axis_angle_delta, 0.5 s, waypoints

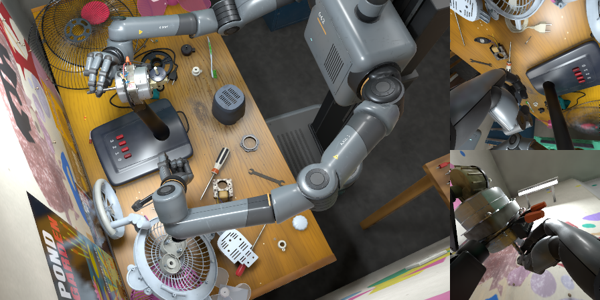R 758 -36 397, 48 88 3, 2 -5 100, 1, tips 17 36 123, 24 53 124, 6 53 124, -14 43 56. L 639 128 238, 0 -98 -21, 44 -19 88, 4, tips 18 -32 107, 25 -61 109, 6 -44 75, -13 -41 66. Base. Camera 675 587 1384, -16 -35 -93, -94 33 4

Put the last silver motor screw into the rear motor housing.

right position: 0.0 -0.1 0.1; rotation: 0.33 0.65 0.68 0.2; gripper: 0.0; thumb: 0.5 3.1 -1.5; index: 0.0 -1.0 -0.4; middle: 0.0 -1.4 -0.7; ring: 0.0 0.0 0.0
left position: -1.0 3.5 -7.6; rotation: 1.00 0.04 0.06 37.5; gripper: 0.5; thumb: 0.0 0.0 0.0; index: 0.0 0.0 0.0; middle: 0.0 0.0 -0.1; ring: 0.0 0.0 -0.1
base: 0.0 0.0 0.0
